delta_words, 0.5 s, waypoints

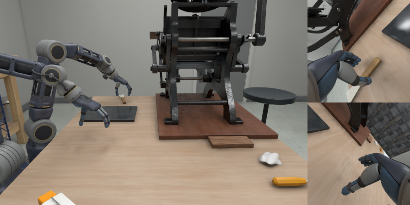R -223 308 711, 3 100 6, 100 -3 -3, 81, tips 13 -11 103, 18 89 104, 3 90 105, -10 89 102. L -189 338 1223, 0 100 0, -99 0 -15, 54, tips 13 -6 104, 18 -73 105, 3 -73 105, -10 -73 102. Camera 387, 0 31 95, 100 0 0

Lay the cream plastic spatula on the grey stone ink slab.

Rt500500501i500500500m500500500r500500500 L right 1 down 31 cw 1 close 18t500490500i500511500m500511500r500511500
